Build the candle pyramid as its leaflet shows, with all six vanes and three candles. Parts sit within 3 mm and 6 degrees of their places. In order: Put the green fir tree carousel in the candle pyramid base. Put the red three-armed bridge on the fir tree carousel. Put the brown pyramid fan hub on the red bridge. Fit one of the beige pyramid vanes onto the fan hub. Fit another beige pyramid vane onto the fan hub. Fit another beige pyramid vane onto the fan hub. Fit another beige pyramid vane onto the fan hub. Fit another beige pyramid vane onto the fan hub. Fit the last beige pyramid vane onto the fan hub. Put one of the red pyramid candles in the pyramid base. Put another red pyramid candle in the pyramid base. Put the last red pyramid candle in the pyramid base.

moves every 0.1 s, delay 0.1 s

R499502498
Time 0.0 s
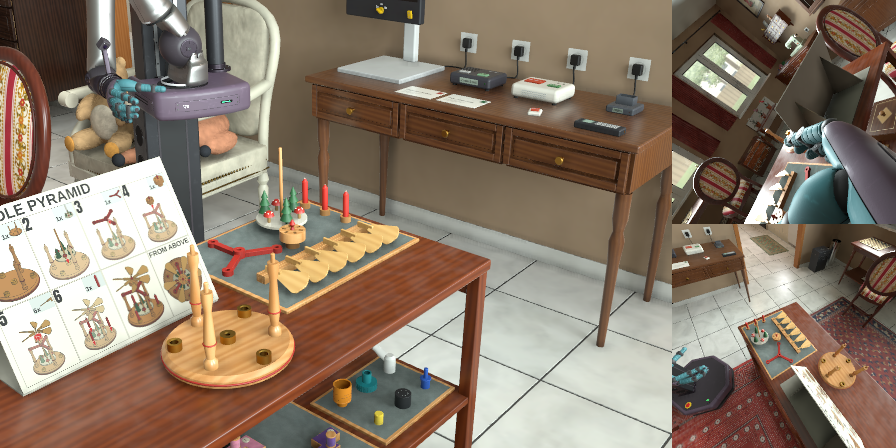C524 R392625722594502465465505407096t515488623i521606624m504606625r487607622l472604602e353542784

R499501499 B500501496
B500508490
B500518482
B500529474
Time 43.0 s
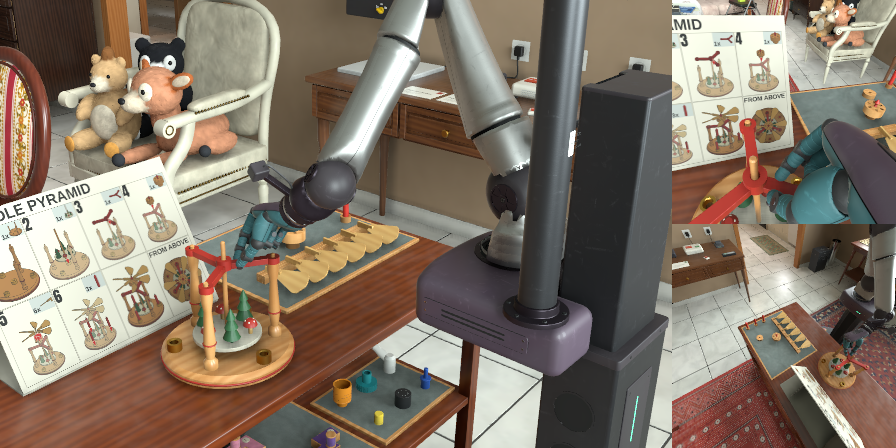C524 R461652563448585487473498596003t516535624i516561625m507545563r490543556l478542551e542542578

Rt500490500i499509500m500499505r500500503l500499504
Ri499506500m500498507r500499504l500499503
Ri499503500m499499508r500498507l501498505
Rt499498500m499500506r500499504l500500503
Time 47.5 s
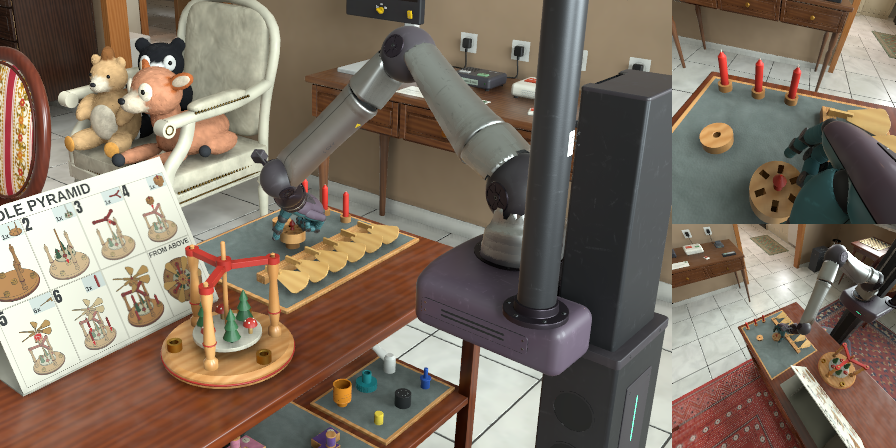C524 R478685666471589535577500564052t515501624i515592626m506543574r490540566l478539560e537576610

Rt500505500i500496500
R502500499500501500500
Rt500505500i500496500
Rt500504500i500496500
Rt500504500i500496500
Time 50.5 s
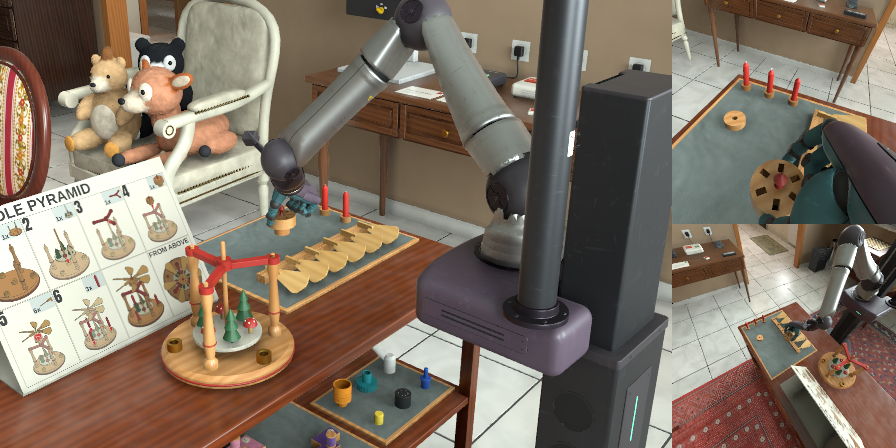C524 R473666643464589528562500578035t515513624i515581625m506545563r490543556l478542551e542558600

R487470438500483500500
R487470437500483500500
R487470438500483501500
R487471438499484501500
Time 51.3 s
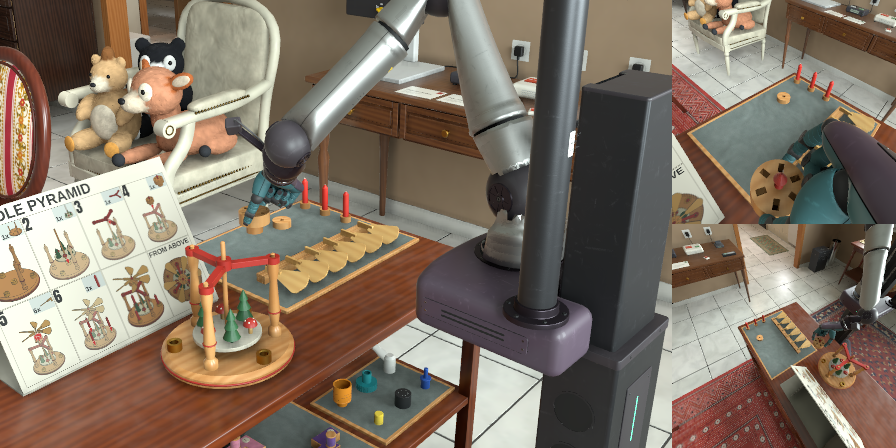C524 R463646600456589512527500596035t515513624i515581625m506545563r490543556l478542551e548542581

R488470438500483500500
R487470439499483500500
R488471441499484500500
R489476447499485501500
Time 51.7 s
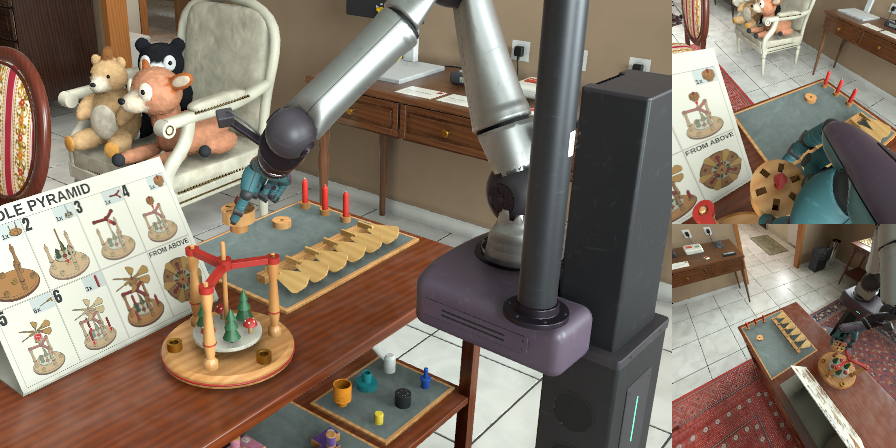C524 R458636579454589504508500600035t515513624i515581625m506545563r490543556l478542551e551537574

R492483457500488501500
R494493469500491500500
R497504482
R500509491
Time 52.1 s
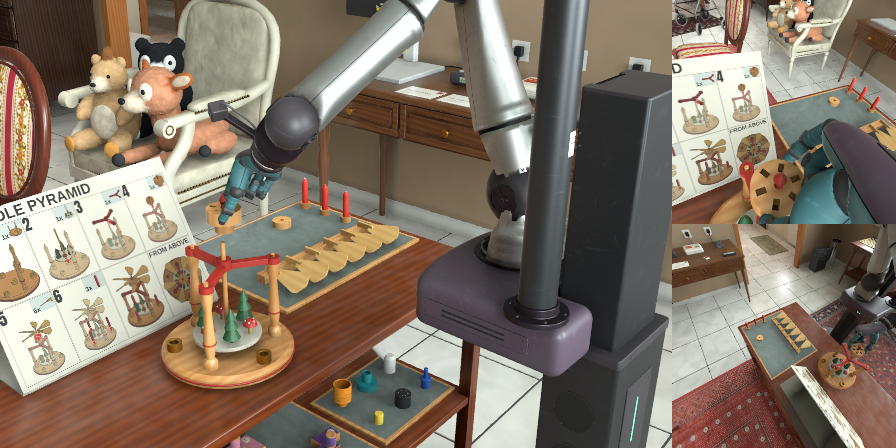C524 R455629563454589497493500600035t515513624i515581625m506545563r490543556l478542551e551536570

R502508497
hold
hold
hold
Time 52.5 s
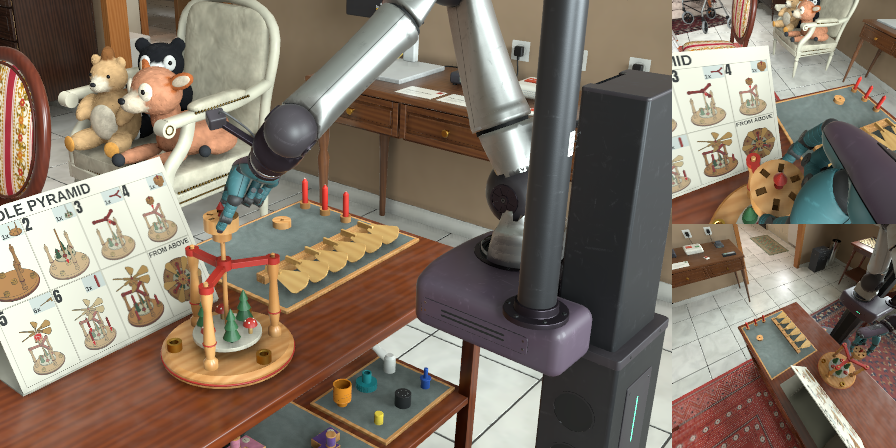C524 R454632561454589496491500600035t515513624i515581625m506545563r490543556l478542551e549537571

hold
R501501500
R501504500
R502507500
R502511500
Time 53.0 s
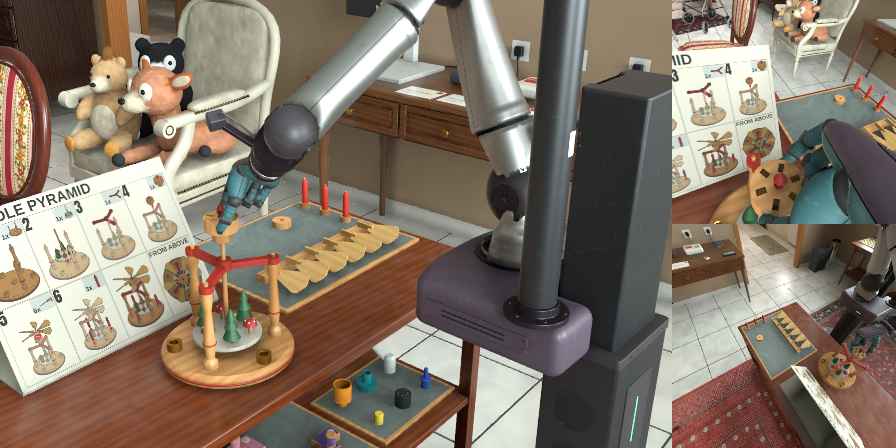C524 R454633561454589496491500600035t515513624i515581625m506545563r490543556l478542551e548537571

R502512499
R502512499
R502511499
hold
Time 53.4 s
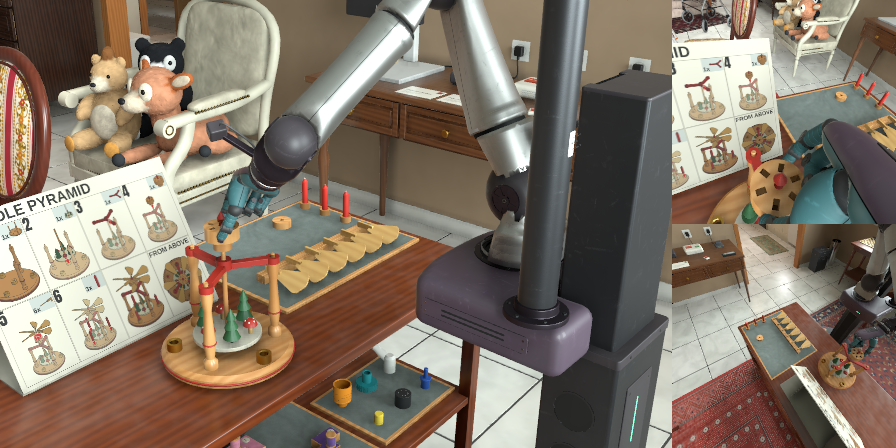C524 R454637561454589496491500600035t515513624i515581625m506545563r490543556l478542551e546538572

hold
hold
hold
Rt500504500i501495500
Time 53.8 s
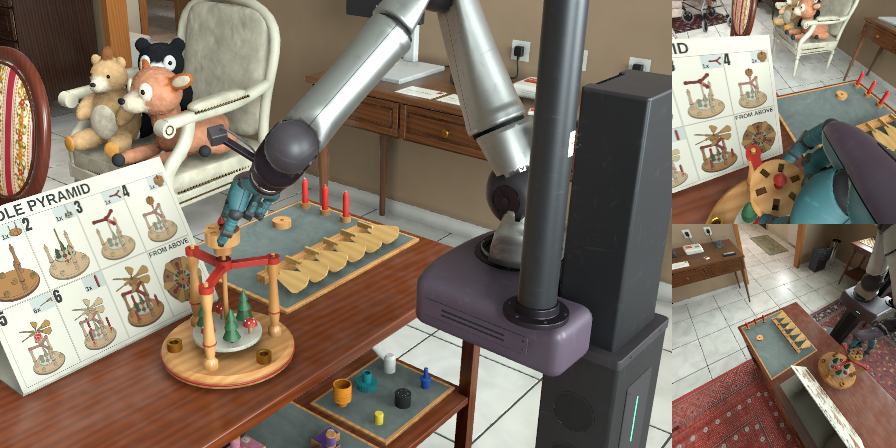C524 R454638561454589496491500600035t515513624i515581625m506545563r490543556l478542551e544539572

Rt500499500i500499500
Rt500498500i500502500
Rt500496500i500504500
Rt500491500i500511500m500499503r500499502l500499501
Ri500509500m500499506r500498506l500500503
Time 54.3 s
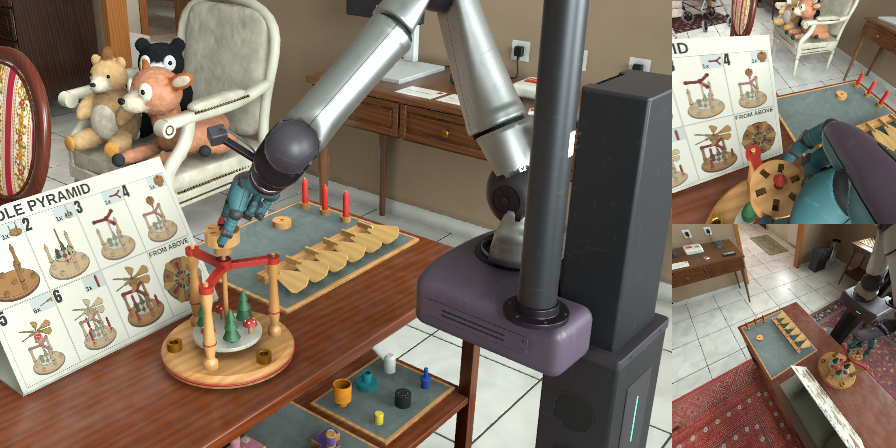C524 R454638561454589496491500600039t514510624i515583625m506545563r490543556l478542551e544539572

Rr500499504l500499504
Ri500501500m500500506r500499503l501497504
R502498499m500500506r500499505l501498505
R502492499
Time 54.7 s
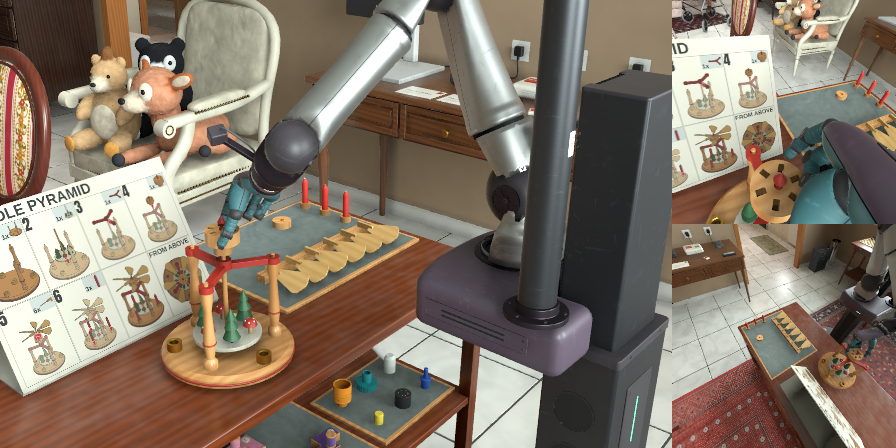C524 R454638561454589496491500600051t515502624i515592625m506544569r490541560l478540555e544539572

R503484500t500513500i500488500m500500503r500500504l501500503
R505476502500501500500
R511477506500503500500t500512500i500488500
R520486511500507500500t500510500i500488500
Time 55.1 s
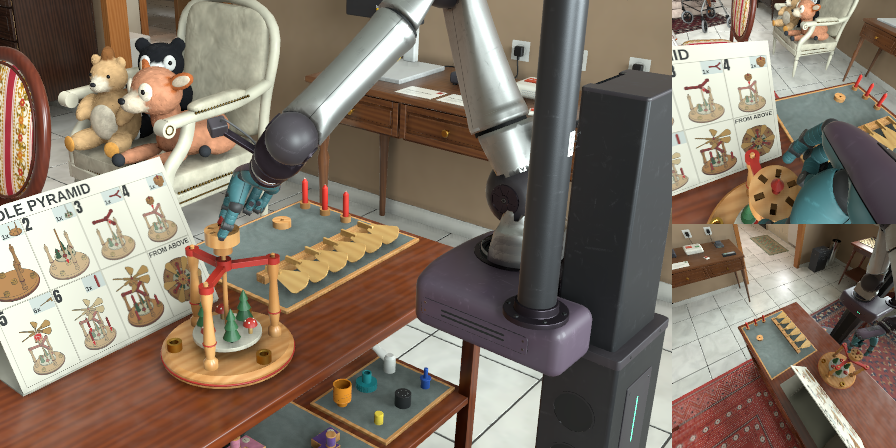C524 R455634561454589496491500600037t514511624i515582625m506544574r490540566l479539559e548537571

R530500519499511499500t500509500i500488500
R536512527499514498500t500509500i500488500
R535522536499517497500t501509500i500494500e493509519
R529530542500519496500t501505500i500497500
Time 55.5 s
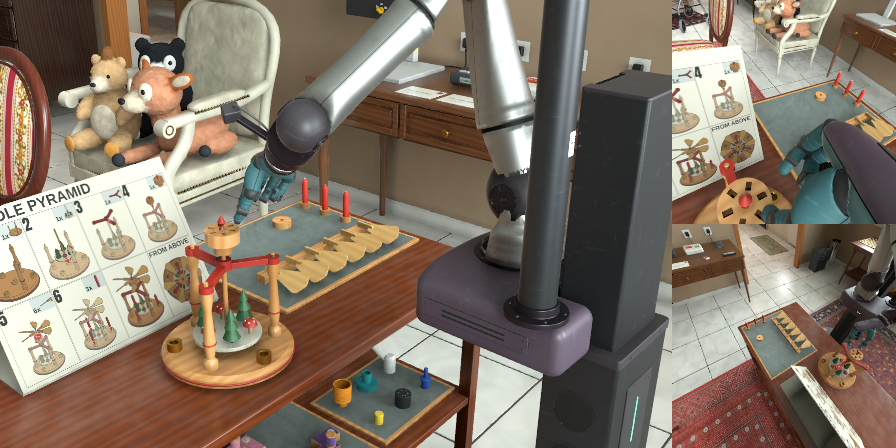C524 R463632567455589500502501600019t514522624i515568626m506544574r490540566l479539560e555534568

R522535547500520496500t501503499i501494499m500500499r500500499l500500499
R516538550499520496500t500503500i500497500m500499500r500500501l500501500
R512539550499520497500t500503499i500497499r501500500
R509540551499519497500t500502500i500501500m500500501r500500501l500500501
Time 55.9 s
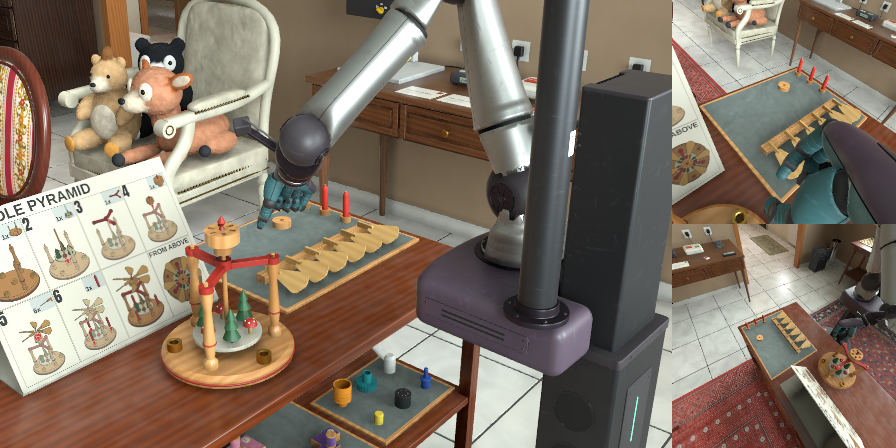C524 R471643583460591509524501597010t515528624i516562625m506544574r490540566l479539559e551537574

R507540551500519497500t500502499i500497499m500501500r500500499l500499500
R505540551499519497500t500500501i500501501r499500500
R505540550499519497500t500502500i500498500m500500499r500500499l500500499
R504540550499518498500t500506499i501494498m500500497r500500497l501501498
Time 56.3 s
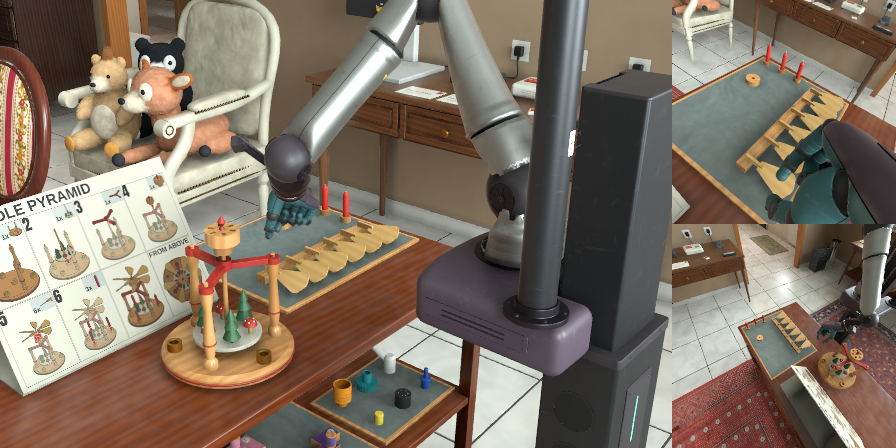C524 R473656601467593517546501589007t515531624i516561625m506544574r490540566l478539560e542546585

R503540546499516498500t500499500i500501500m500500501r500500501l501500500
R500540538499513499500i499504501m500500501
R497536527499508499500r500500502
R496528516500504500500
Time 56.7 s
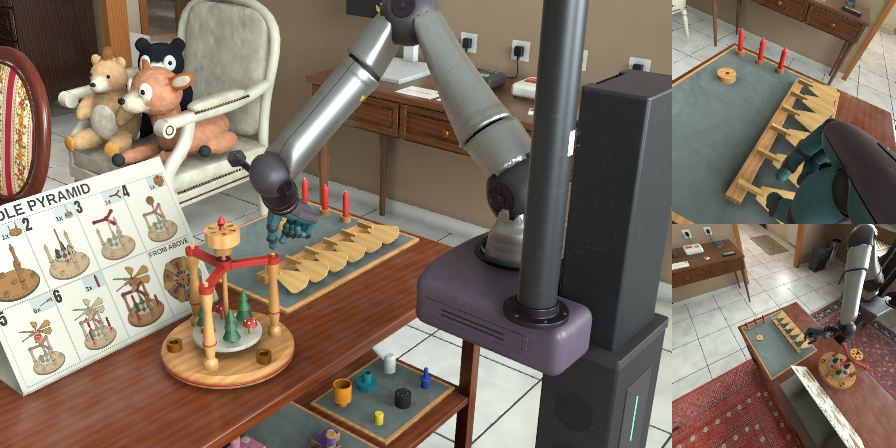C524 R473670617473594521562500578006t515531624i516561625m506544574r490540566l479539559e535558594

R497518508
hold
hold
hold
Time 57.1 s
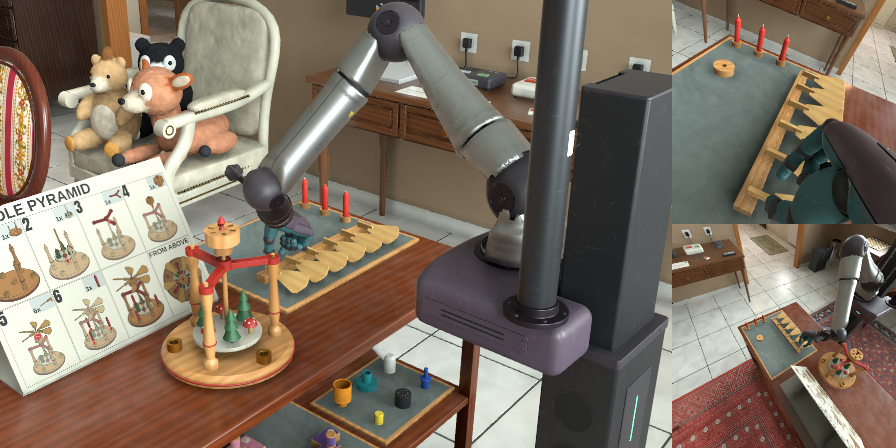C524 R472678622474594522565500576008t515530624i515563625m506544574r490540566l479539559e531564597

hold
R500505501
R498510502
R495517504
R494521505
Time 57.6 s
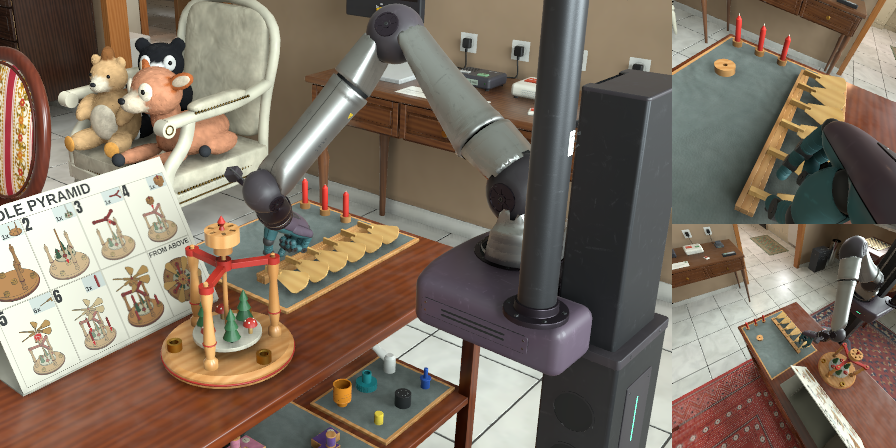C524 R471679622474594522565500576008t515530624i515563625m506544574r490540566l479539559e530565597

R495520504500500500500
R497516503
R500510501
R501505500500500500500
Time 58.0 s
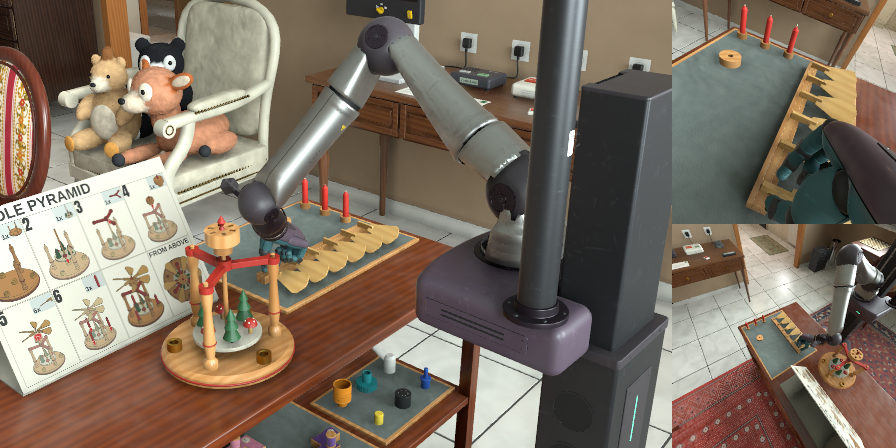C524 R469686624474594522565500576008t515530624i515563625m506544574r490540566l479539559e526570599

hold
Rt500504500i501495500
hold
Rt500504500i501494500
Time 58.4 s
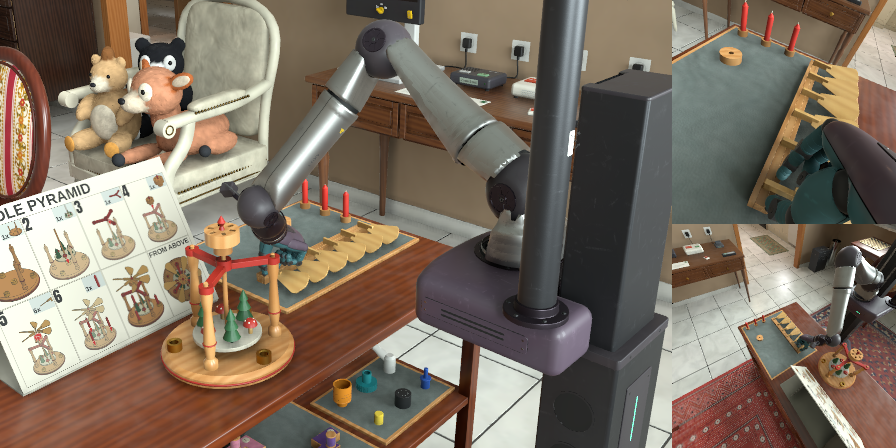C524 R469687624474594522565500576007t515531624i515562626m506544574r490540566l479539559e526571599

Rt499504500i500495500
Ri500495500
Rt500503500i501494499
Rt500504500i500497500
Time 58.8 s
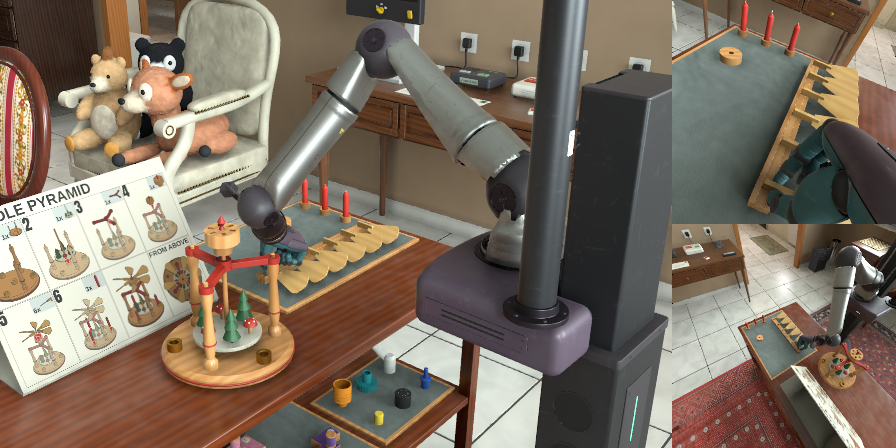C524 R469687624474594522565500576000t515536624i516556626m506544574r490540566l479539559e526571599

Rt501502499i501496499
Rt501506498i501492497m500500498r500501498l500501498
Ri502491497m500500497r500500497l500500497
Rt500508498m500500497r500500497
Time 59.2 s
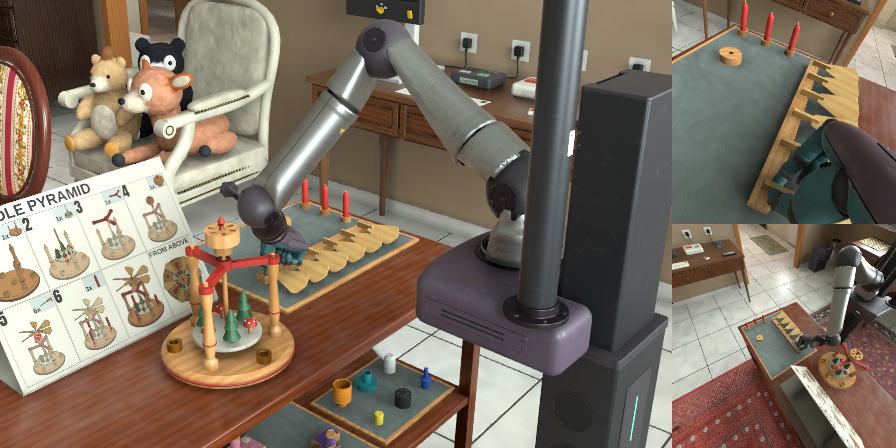C524 R469687624474594522565500576000t515536624i516554626m506544574r490540566l479539559e526571599

Rm500500497r500500497l501500497
Rm500500497r500500497
Ri501491497m500500497r500500497l501501498
hold
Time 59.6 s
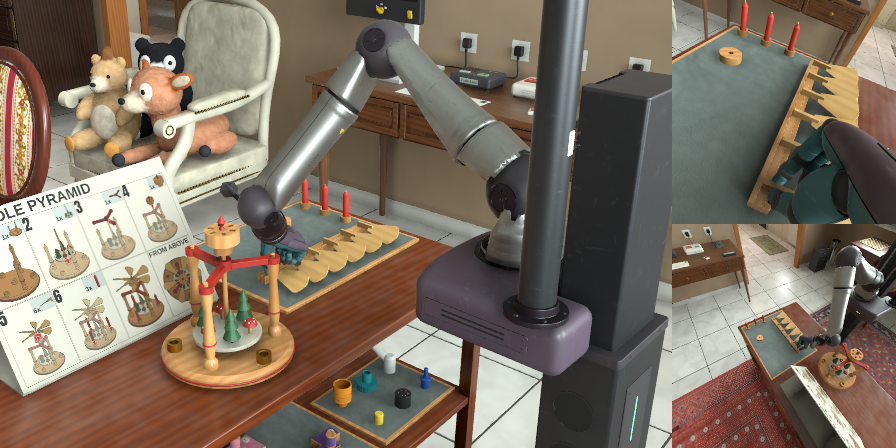C524 R469687624474594522565500576000t515537624i517554626m506544569r490540562l479539555e526571599

Rt501506498m500500497r500501498l500501498
hold
R501497500
R501491500t501507498m500501498r499501498l500501499
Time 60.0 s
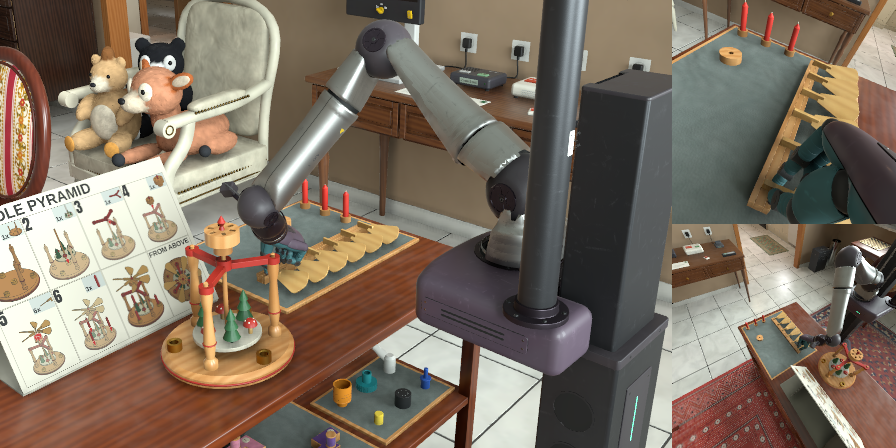C524 R469687624474594522565500576000t515537624i517554626m506544566r490541559l479540553e526571599

R501482497499498500500e504502504
R500474493498495499500
R499469488496490498500
R497469481495485497500
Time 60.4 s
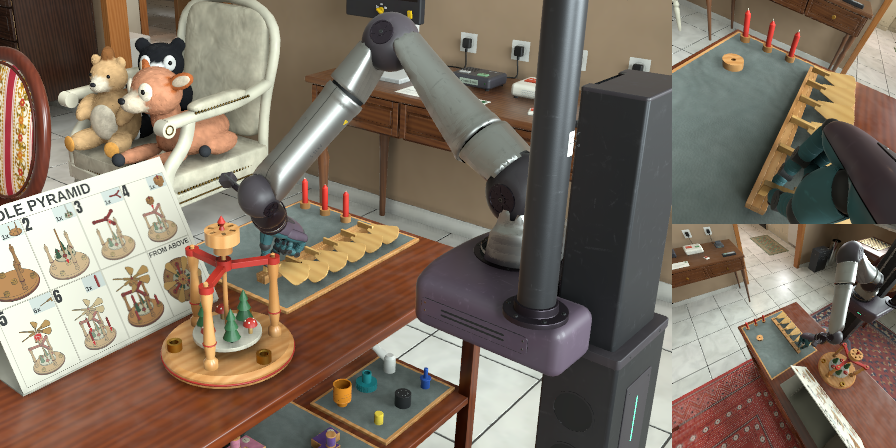C524 R469680623474595520562501578000t515537624i517553626m506545564r490542557l479541552e529568599

R497470476493481496500
R496472472493479496500
R495471472493478495500
R495471472493478495500
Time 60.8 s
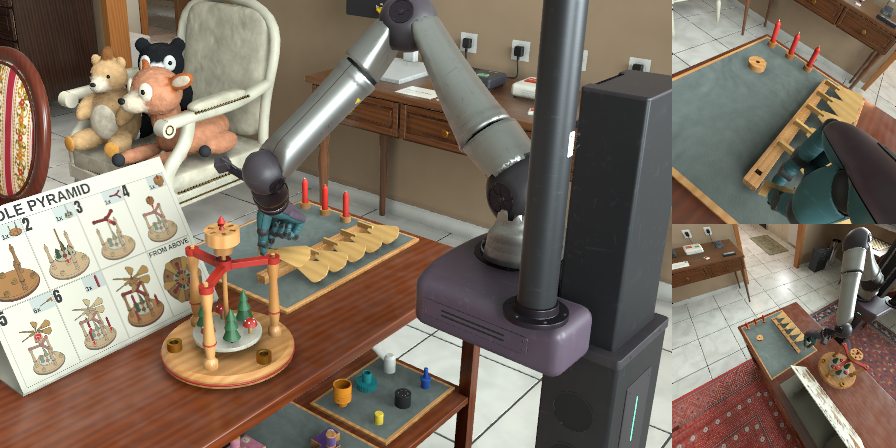C524 R467670615476597507544504590000t515537624i517553626m506545564r490542557l479541552e535559596

R495471471494478494500
R495471471495477494500
R495470469496477495500
R495470470497477496500
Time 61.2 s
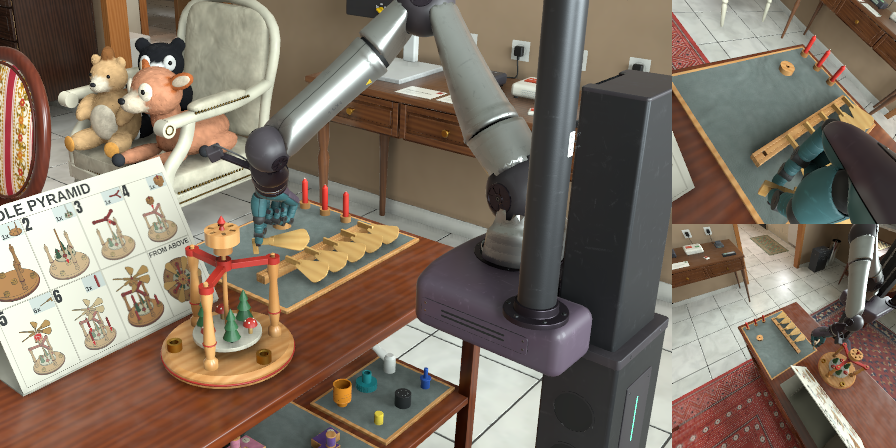C524 R465660604483598495519508598000t515537624i517553626m506545564r490542557l479541552e542552593

R495469469498476498500
R495469468499476499500
R495469468500476501500
R496470468500477502500
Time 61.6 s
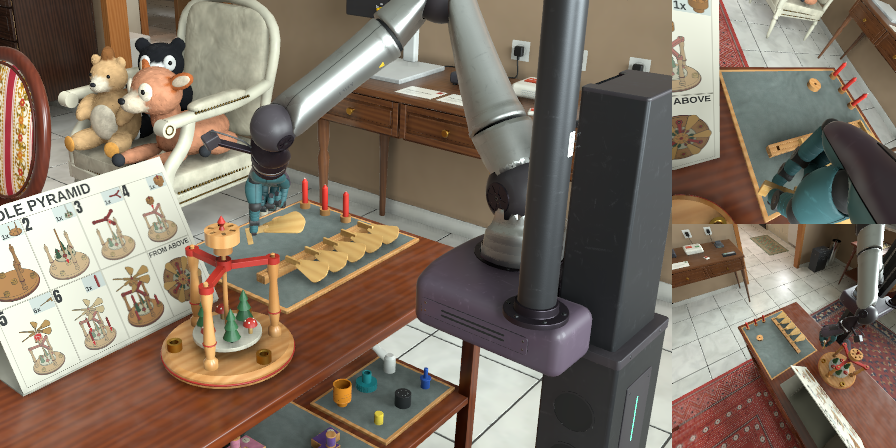C524 R464650594488599489492510599000t515537624i517553626m506545564r490542557l479541552e548546589

R496470469501477503500
R497470469501477505500
R497469469501477506500
R497470469501477507500e516498504
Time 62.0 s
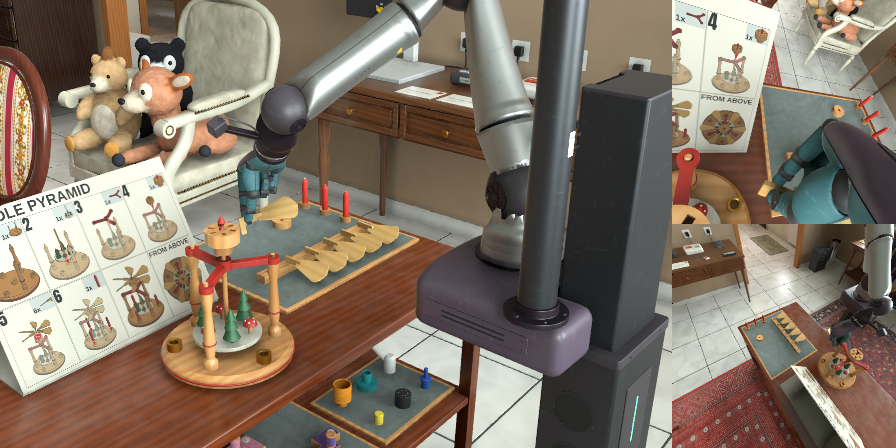C524 R462640583488598487465508593000t515537624i517553626m506545564r490542557l479541552e556541584

R497470470500477508500e516500507
R497470470500477508500
R497473473499479508500
R498479476499482507500
